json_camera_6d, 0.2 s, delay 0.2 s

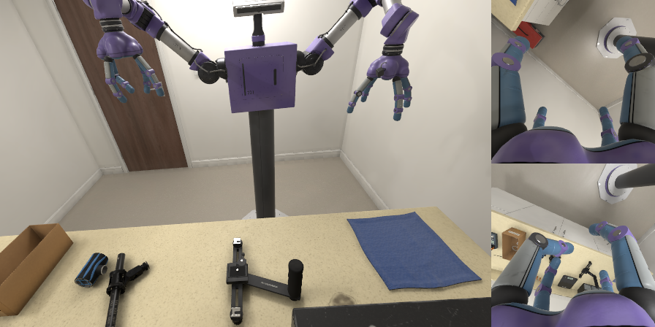R -390 -254 772, 8 84 53, 94 12 -33, 101, tips 0 -12 168, 56 0 185, 0 109 179, -56 0 185. L 513 -221 847, 8 84 53, -99 10 -1, 195, tips 0 110 179, 110 0 179, 0 -110 179, -110 0 179. Camera 600, -8 -84 -53
{"right": {"position": [-0.390, -0.254, 0.772], "rotation": [0.339, -0.525, 0.781, 0.937, 0.117, -0.328], "gripper": 0.101, "thumb": [0.000, -0.012, 0.168], "index": [0.056, 0.000, 0.185], "middle": [0.000, 0.109, 0.179], "ring": [-0.056, 0.000, 0.185]}, "left": {"position": [0.513, -0.221, 0.847], "rotation": [0.065, 0.528, -0.847, -0.995, 0.103, -0.013], "gripper": 0.195, "thumb": [0.000, 0.110, 0.179], "index": [0.110, 0.000, 0.179], "middle": [0.000, -0.110, 0.179], "ring": [-0.110, 0.000, 0.179]}}

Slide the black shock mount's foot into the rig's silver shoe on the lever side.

{"right": {"position": [-0.392, -0.248, 0.769], "rotation": [0.336, -0.518, 0.787, 0.937, 0.102, -0.333], "gripper": 0.077, "thumb": [0.000, 0.015, 0.151], "index": [0.037, 0.000, 0.180], "middle": [0.000, 0.109, 0.179], "ring": [-0.037, 0.000, 0.180]}, "left": {"position": [0.514, -0.221, 0.846], "rotation": [0.061, 0.526, -0.849, -0.995, 0.098, -0.011], "gripper": 0.177, "thumb": [0.000, 0.098, 0.179], "index": [0.098, 0.000, 0.179], "middle": [0.000, -0.098, 0.179], "ring": [-0.098, 0.000, 0.179]}}
